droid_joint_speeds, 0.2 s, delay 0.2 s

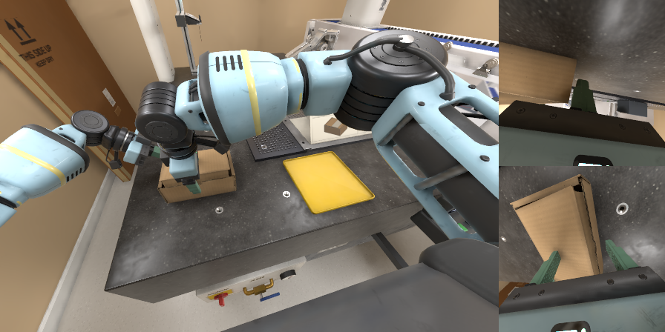R joints 136 4 -102 88 91 -79 -4, 528 46 70, 27 -1 -96, -96 3 -27, 86. L joints 106 29 -73 56 121 -73 -73, 657 122 29, -2 -77 -64, 100 -2 0, 0. Torso joints 360. Base. Head -14 46. Camera 209 -20 399, 68 -17 -72, -25 -97 0

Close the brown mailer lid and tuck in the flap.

[-0.05, -0.01, -0.03, -0.01, -0.05, 0.03, 0.01, 0.22, 0.00, -0.01, 0.00, -0.03, 0.00, -0.01, -0.01, 1.00, 0.000, 0.000, 0.000, 0.00, 0.00, 0.00]
